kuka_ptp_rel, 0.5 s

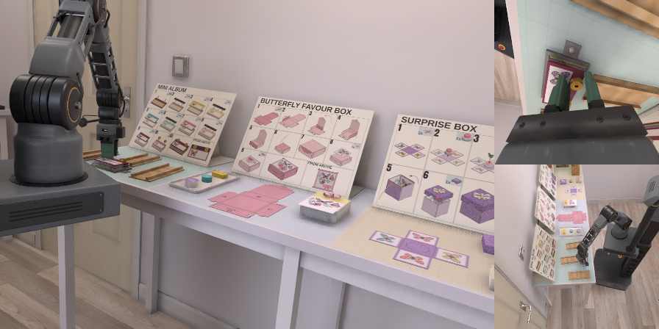R joints -51 37 106 0 37 94, 344 345 41, 0 0 -100, 68 73 0, 27. Torso joints 534. Camera -196 -920 356, 66 71 -23, 74 -66 9

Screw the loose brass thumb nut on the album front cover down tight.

PTP_REL {A1 0.02, A2 0.08, A3 -0.22, A4 0.09, A5 0.39, A6 -59.75}
